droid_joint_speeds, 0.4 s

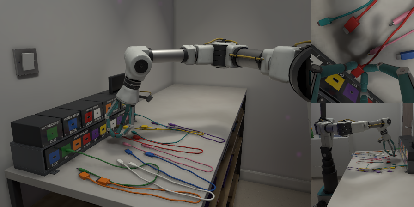R joints 102 50 -93 92 -102 75 122, 678 -223 41, 35 0 -94, -18 98 -7, 13, tips 0 -18 199, 6 6 197, -7 9 198. Torso joints 247. Base. Camera 199 548 393, 37 -89 -25, -93 -38 -1

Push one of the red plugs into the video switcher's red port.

[0.01, -0.32, -0.01, -0.19, 0.04, -0.03, 0.05, 1.00, 0.000, 0.000, 0.000, 0.000, 0.000, 0.000, 0.000, 0.000, 0.000, -0.001, 0.000, 0.000, 0.000]
